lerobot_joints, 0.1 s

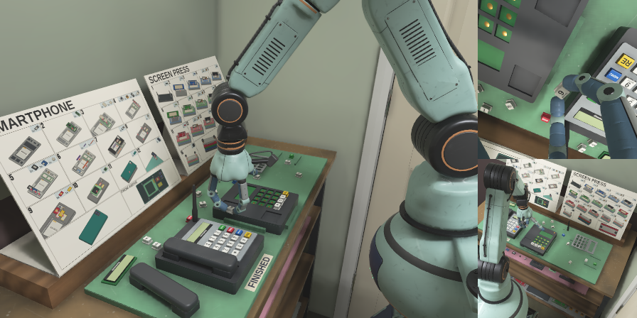R joints -12 21 118 -12 37 -60, 399 65 77, -1 -10 -99, 13 99 -11, 88, tips 0 -119 121, 13 8 147, -18 11 147. Torso joints 282. Base. Camera 159 755 526, 29 -86 -41, -95 -32 2
{"j1.pos": -12.4, "j2.pos": 20.8, "j3.pos": 117.7, "j4.pos": -12.2, "j5.pos": 37.0, "j6.pos": -60.1, "grip.pos": 62, "thumb_x.pos": 0.0, "thumb_y.pos": -118.7, "thumb_z.pos": 120.7, "index_x.pos": 13.4, "index_y.pos": 8.0, "index_z.pos": 146.8, "middle_x.pos": -18.3, "middle_y.pos": 10.7, "middle_z.pos": 147.1, "t1.pos": 282.3, "forward.pos": 0.0, "left.pos": 0.0, "turn_left.pos": 0.0}

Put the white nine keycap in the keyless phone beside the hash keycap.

{"j1.pos": -12.3, "j2.pos": 20.8, "j3.pos": 117.7, "j4.pos": -12.2, "j5.pos": 37.0, "j6.pos": -60.2, "grip.pos": 50, "thumb_x.pos": 0.0, "thumb_y.pos": -84.2, "thumb_z.pos": 142.7, "index_x.pos": 12.8, "index_y.pos": 7.6, "index_z.pos": 146.4, "middle_x.pos": -17.5, "middle_y.pos": 10.1, "middle_z.pos": 146.5, "t1.pos": 282.3, "forward.pos": 0.0, "left.pos": 0.0, "turn_left.pos": 0.0}
